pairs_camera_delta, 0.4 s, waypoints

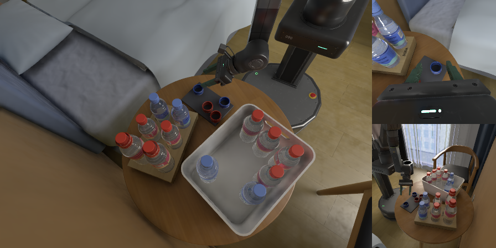R 81 -192 800, -70 16 70, 18 -91 39, 62. Camera 1450, -12 -41 -90

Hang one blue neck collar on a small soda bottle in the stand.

position x=-6 y=+20 z=+59 rotation rx=+0.0 ry=+0.0 rz=+0.0
